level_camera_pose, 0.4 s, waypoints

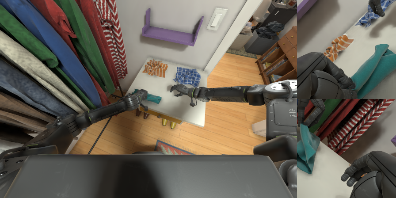R 193 577 420, -38 88 28, -71 -47 52, 30, tips 13 18 105, 18 61 105, 3 61 105, -10 61 102, -23 63 92. L -15 580 378, 10 97 24, -38 26 -89, 0, tips 13 -33 105, 19 -43 106, 3 -40 106, -11 -38 102, -24 -40 92. Base. Head 0 57. Camera 1456, 2 84 54, 100 -2 0
R548644355462588528429453552030t500500500i500500500m500500500r500500500l500500500 L496645344510597524462526411000t500500500i500500500m500500500r500500500l500500500 B500500500 E500500

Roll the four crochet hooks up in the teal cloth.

R548644355462588528429453553030t500499500i500501500m500501501 L496648342514594531463534414001t502484494i498509497m501505497r500499500l501499500
